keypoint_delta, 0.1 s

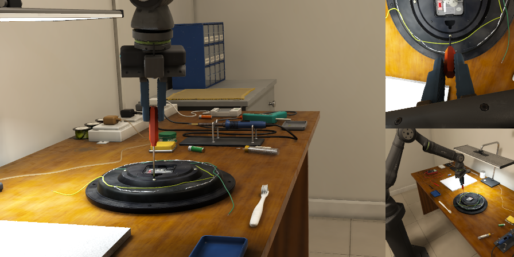R -78 155 972, -6 99 15, 99 4 13, 15. Camera 326, -1 19 98, 100 5 0

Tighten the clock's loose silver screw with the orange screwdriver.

R500502500509499501491499499
